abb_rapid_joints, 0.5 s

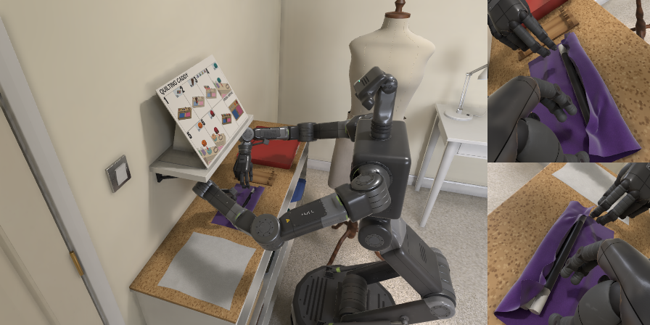R joints 68 25 -59 67 96 -82 -53, 525 -86 58, -17 0 -99, 0 100 0, 45, tips 15 17 124, 24 77 125, 6 76 125, -10 41 66, -21 39 60. L joints 69 27 -58 63 98 -85 -59, 536 127 59, -17 0 -99, 0 100 0, 45, tips 15 -16 124, 24 -77 125, 6 -77 125, -10 -40 66, -21 -39 60. Torso joints 250. Base. Camera 124 1058 961, 29 -79 -55, -94 -33 -3
T_ROB_R: MoveAbsJ [68.4,24.8,-59.5,66.8,96.4,-82.3,-53.2], vmax, fine, tool0;
T_ROB_R: g_MoveTo 44.6;
T_ROB_R: Set_thumb [15.2,16.9,124.4];
T_ROB_R: Set_index [24.0,76.6,125.4];
T_ROB_R: Set_middle [6.0,76.4,125.0];
T_ROB_R: Set_ring [-9.7,40.7,66.0];
T_ROB_R: Set_little [-21.4,39.1,59.6];
T_ROB_L: MoveAbsJ [69.0,27.0,-58.1,62.8,97.6,-85.3,-58.7], vmax, fine, tool0;
T_ROB_L: g_MoveTo 45.3;
T_ROB_L: Set_thumb [15.2,-16.4,124.4];
T_ROB_L: Set_index [24.2,-76.9,125.3];
T_ROB_L: Set_middle [6.1,-76.6,125.0];
T_ROB_L: Set_ring [-9.9,-40.4,65.6];
T_ROB_L: Set_little [-21.5,-39.0,59.6];
Set_torso [250.1];
Set_base [0.0,0.0,0.0];

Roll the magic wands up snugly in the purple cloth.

T_ROB_R: MoveAbsJ [71.4,20.9,-57.9,57.0,90.4,-75.3,-65.8], vmax, fine, tool0;
T_ROB_R: g_MoveTo 44.9;
T_ROB_R: Set_thumb [15.3,16.8,124.7];
T_ROB_R: Set_index [24.6,76.1,125.8];
T_ROB_R: Set_middle [6.0,76.5,125.0];
T_ROB_R: Set_ring [-9.7,40.6,65.3];
T_ROB_R: Set_little [-21.0,39.1,59.0];
T_ROB_L: MoveAbsJ [71.8,22.6,-56.7,54.6,91.4,-77.3,-69.6], vmax, fine, tool0;
T_ROB_L: g_MoveTo 44.9;
T_ROB_L: Set_thumb [15.0,-16.5,124.1];
T_ROB_L: Set_index [24.2,-77.0,125.3];
T_ROB_L: Set_middle [6.0,-76.7,124.9];
T_ROB_L: Set_ring [-9.9,-40.4,65.8];
T_ROB_L: Set_little [-20.9,-39.3,59.1];
Set_base [-0.1,0.2,0.0];
